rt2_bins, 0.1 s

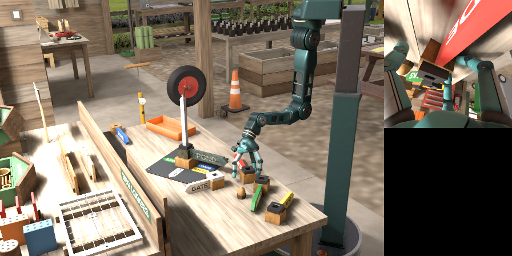R 236 342 32, -29 37 -88, -83 -56 4, 79, tips 0 -88 148, 25 14 153, -24 14 153. Base. Camera -121 1880 892, 36 -86 -38, -93 -37 -5

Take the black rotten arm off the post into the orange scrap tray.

0 128 128 128 128 128 128 136 128 130 128 128 128 128 129 127 128 128 128 128
